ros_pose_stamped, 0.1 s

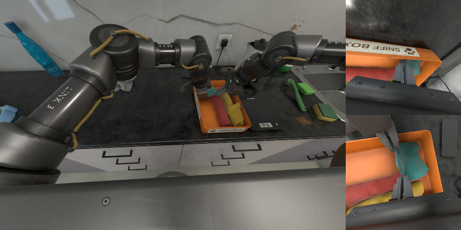R 555 -280 72, 27 29 -92, 96 -4 27, 4. L 557 -186 61, 26 -30 -92, 96 4 26, 5. Base. Head -3 56. Camera 121 -4 522, 56 -3 -83, -5 -100 0
right_pose: {position: {x: 0.5552, y: -0.2800, z: 0.0722}, orientation: {x: -0.694, y: -0.691, z: -0.202, w: 0.008}}
right_gripper: {position: 0.0039}
left_pose: {position: {x: 0.5568, y: -0.1865, z: 0.0607}, orientation: {x: 0.694, y: 0.691, z: -0.011, w: 0.202}}
left_gripper: {position: 0.0047}
base: {forward: 0.0000, left: 0.0000, turn_left: 0.000}
head: {pan: -0.054, tilt: 0.979}

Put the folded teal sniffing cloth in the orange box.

right_pose: {position: {x: 0.5458, y: -0.2788, z: 0.0680}, orientation: {x: -0.694, y: -0.694, z: -0.193, w: 0.019}}
right_gripper: {position: 0.0023}
left_pose: {position: {x: 0.5473, y: -0.1862, z: 0.0526}, orientation: {x: 0.694, y: 0.694, z: -0.020, w: 0.192}}
left_gripper: {position: 0.0027}
